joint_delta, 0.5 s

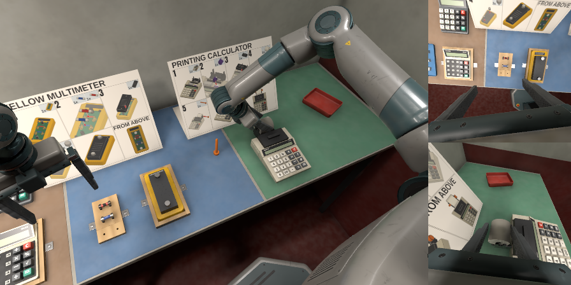R joints 102 17 -133 93 -85 95 -9, 580 -290 59, -16 -68 -71, -98 22 1, 63. L joints 110 59 -97 102 -78 97 -137, 574 388 254, 0 0 -100, 0 -100 0, 128. Torso joints 674. Base. Camera 181 261 792, 48 -37 -80, -60 -80 1

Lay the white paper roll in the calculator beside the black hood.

R538517519525518512493500 L500501500501500500500500 B500500500
